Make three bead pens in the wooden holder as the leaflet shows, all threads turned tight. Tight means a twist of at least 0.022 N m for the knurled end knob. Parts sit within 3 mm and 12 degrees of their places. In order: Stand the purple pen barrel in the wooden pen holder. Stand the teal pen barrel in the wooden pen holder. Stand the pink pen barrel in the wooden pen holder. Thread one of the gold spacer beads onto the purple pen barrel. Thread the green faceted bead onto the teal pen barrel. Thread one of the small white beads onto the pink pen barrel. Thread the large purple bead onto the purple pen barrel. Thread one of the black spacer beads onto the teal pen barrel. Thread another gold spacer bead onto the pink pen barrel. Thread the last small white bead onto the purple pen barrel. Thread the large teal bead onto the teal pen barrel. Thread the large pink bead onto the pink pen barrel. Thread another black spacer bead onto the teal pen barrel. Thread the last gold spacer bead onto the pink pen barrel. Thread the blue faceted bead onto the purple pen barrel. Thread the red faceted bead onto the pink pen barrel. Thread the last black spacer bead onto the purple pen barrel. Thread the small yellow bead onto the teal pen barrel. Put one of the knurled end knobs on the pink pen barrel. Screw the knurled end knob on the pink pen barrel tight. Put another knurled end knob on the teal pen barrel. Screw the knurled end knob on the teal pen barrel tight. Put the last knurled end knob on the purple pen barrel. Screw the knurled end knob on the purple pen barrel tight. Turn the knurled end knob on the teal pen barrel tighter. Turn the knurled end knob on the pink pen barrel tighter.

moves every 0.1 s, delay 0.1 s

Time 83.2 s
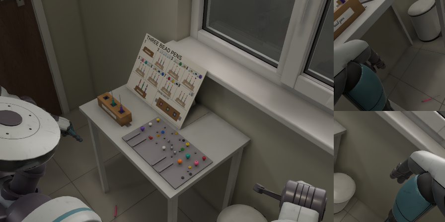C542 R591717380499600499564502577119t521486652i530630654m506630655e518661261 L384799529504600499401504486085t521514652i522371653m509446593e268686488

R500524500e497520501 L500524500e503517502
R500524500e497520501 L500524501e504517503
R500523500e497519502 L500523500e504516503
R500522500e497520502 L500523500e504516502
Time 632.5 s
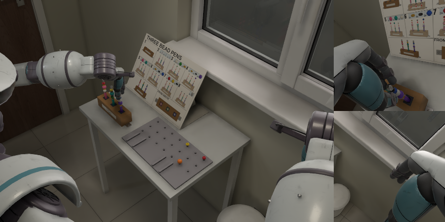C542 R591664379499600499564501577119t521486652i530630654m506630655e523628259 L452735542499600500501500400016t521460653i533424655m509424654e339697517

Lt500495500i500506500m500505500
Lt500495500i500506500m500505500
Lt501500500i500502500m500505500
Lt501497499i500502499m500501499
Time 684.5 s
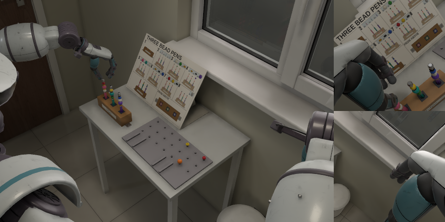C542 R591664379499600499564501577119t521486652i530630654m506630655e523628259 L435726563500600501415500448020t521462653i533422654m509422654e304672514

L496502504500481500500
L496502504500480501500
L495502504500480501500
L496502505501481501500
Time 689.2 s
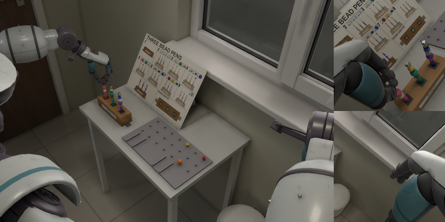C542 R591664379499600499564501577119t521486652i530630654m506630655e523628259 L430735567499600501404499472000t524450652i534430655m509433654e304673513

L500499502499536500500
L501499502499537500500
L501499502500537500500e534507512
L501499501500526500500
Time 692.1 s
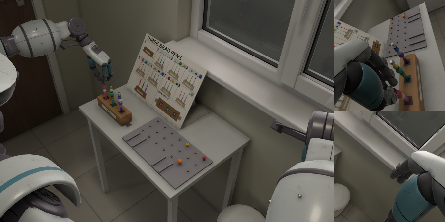C542 R591664379499600499564501577119t521486652i530630654m506630655e523628259 L430735569501600501410500544007t521456653i534428655m509428655e319678518

Lm500496500
hold
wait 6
L499500499500486501500
L499501498499471501500
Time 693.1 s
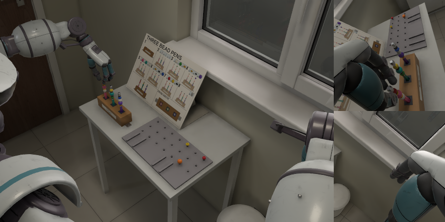C542 R591664379499600499564501577119t521486652i530630654m506630655e523628259 L430735569501600501410500544015t521460653i534424655m509424655e319678518

L498500498500463500500
L499500497500463499500e469488489
L500499497500463499500
L501500498501464499500
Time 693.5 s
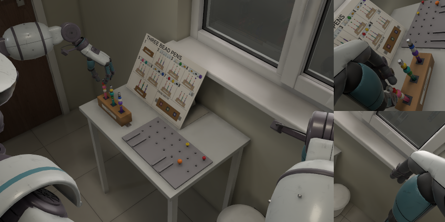C542 R590664379499600499564501577119t521486652i530630654m506630655e523628259 L430735568499600500400499501015t521460653i534424655m509424655e309675515

L501501498501465499500
L500501497501465499500e490505494
L500500497500464499500
L501500498500463500500
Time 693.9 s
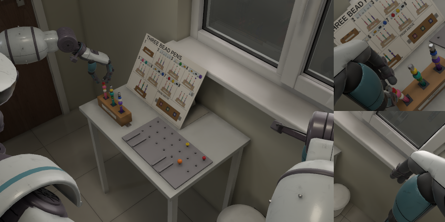C542 R591664379499600499564501577119t521486652i530630654m506630655e523628259 L430735567499600500412499453015t521460653i534424655m509424655e303673512

L502499499501463500500
L503500499501463501500
L503500499501462501500
L503500499501463501500e526512509
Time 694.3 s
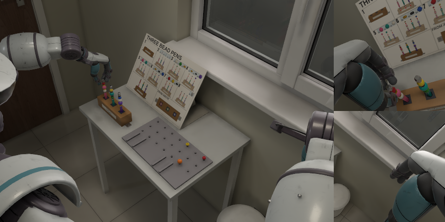C542 R591664379499600499564501577119t521486652i530630654m506630655e523628259 L430735566500600499446499416015t521460653i534424655m509424655e305677513

L501500499501474501500
hold
hold
Li500502500m500502500
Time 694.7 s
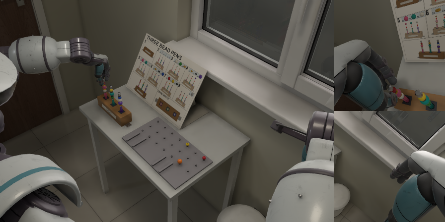C542 R591664379499600499564502577119t521486652i530630654m506630655e523628259 L431735566500600500480500402015t521460653i534424655m509424655e312680515

Lt500496501i500505500m500505500
Li500506500m500506500
Lt500495500i500506500m500506500
Lt500494500i500506500m500506500
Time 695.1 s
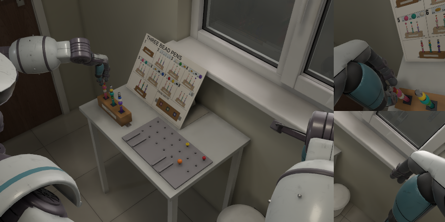C542 R591664379499600499564501577119t521486652i530630654m506630655e523628259 L431735566500600500480500402009t521457654i534428655m509428655e313680515

L500500500t500494500i499506500m500501500
Lt500499499i499502499m500502499
L500501500500511500500t500496498i499503498m499503498
L499501501500526500500t501494497i499504498m499505498
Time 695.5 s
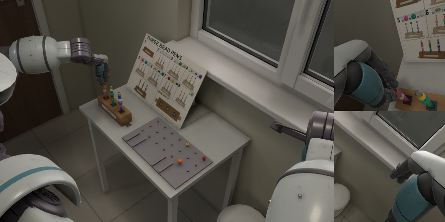C542 R591664379499600499564501577119t521486652i530630654m506630655e523628259 L431735566500600500480500402002t521454654i534432656m509430655e313680515

L497500501500535500500
L496499501500537499500t501493498e478486493
L497499502500537499500t500492498i499505498m500504498e481486494
L498499503500537499500
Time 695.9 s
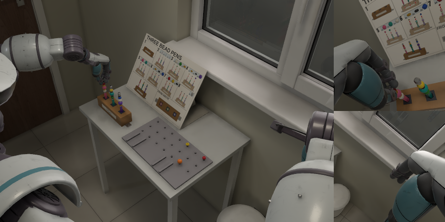C542 R591664379499600499564501577119t521486652i530630654m506630655e523628259 L431735566498600501441500419000t523453653i534432655m508433654e305677513

L499499503499537499500
L499499502499536499500
L499499502499536499500t498493498i498506498
L500499503500536499500
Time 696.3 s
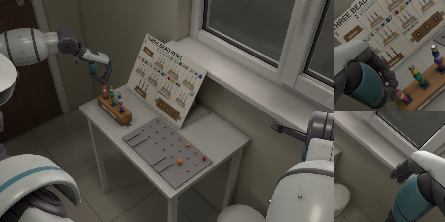C542 R591664379499600499564501577119t521486652i530630654m506630655e523628259 L430735567499600501409499458000t524451653i534432655m508434654e303674512

L500499503499536499500
L500499503499536499500
L501499502499537500500e530508511
L501498502500538500500
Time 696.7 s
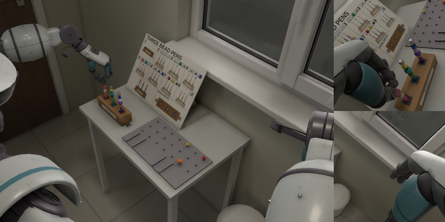C542 R591664379499600499564501577119t521486652i530630654m506630655e523628259 L430736568500600501400500507000t524450653i534431655m508436653e309678515

L501498502500529500500
L501498501500515500500
hold
hold
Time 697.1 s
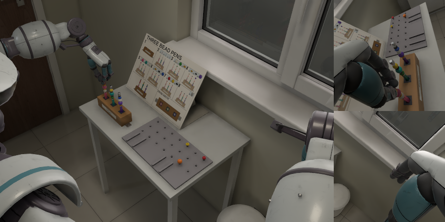C542 R591664379499600499564502577119t521486652i530630654m506630655e523628259 L430736569501600501410501544000t524449652i534431655m508437652e319680518

hold
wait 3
L500498500500500500500
L500497500
hold
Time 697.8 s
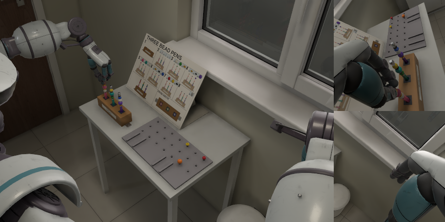C542 R591664379499600499564501577119t521486652i530630654m506630655e523628259 L430735569500600500411500545000t524449652i534431655m508437652e320680518

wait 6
L502498499
L503498499t498500499i499503498m501497501
Lt498504500i499499499m501493502
L501498499t498506501i499498500m501492502
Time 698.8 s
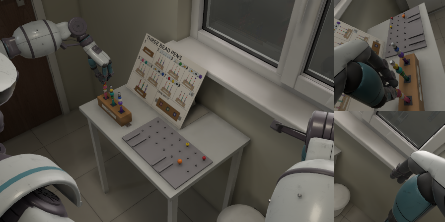C542 R591664379499600499564501577119t521486652i530630654m506630655e523628259 L431735568500600500411500545000t524450653i534431655m508437652e320680518

Lt498506501i499499499m501491502
Lt499503501m500491502
Lm500492502
Lt500501500m500491502
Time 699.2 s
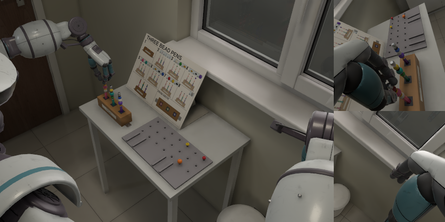C542 R591664379499600499564501577119t521486652i530630654m506630655e523628259 L431735568500600501411500545007t521456653i534426655m509431653e320680518

Lt500504500i500496500
Lm500499500
hold
hold
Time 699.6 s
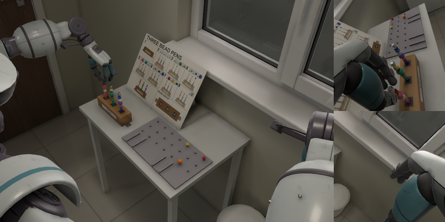C542 R591664379499600499564501577119t521486652i530630654m506630655e523628259 L431735568500600501411500545015t521459653i534425654m509422655e320680518

hold
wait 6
L500501500
hold
hold
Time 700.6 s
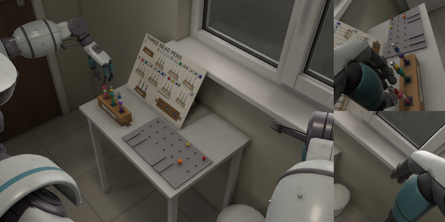C542 R591664379499600499564501577119t521486652i530630654m506630655e523628259 L431735568500600501411500545016t521460653i534424654m509424655e320680518

hold
L500489500t500501500m500499500
L498478500500499500500t500505500i500496501m500496500e496489501
L488472500500494500500t500508500i500492501m500492500
L476475498500488500500t500511500i500489500m500490500
